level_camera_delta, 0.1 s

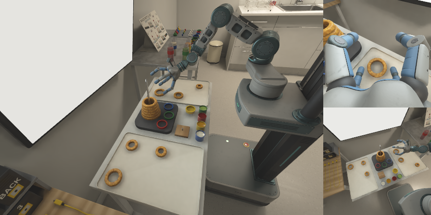R -51 541 835, -85 47 -25, 11 63 77, 131, tips 0 -75 158, 75 0 158, 0 75 157, -74 0 157. Base. Camera 632, -4 67 74, 100 6 0

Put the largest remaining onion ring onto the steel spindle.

R490517497500501499499t500500499i499500499m500499500r500500500 B500500500
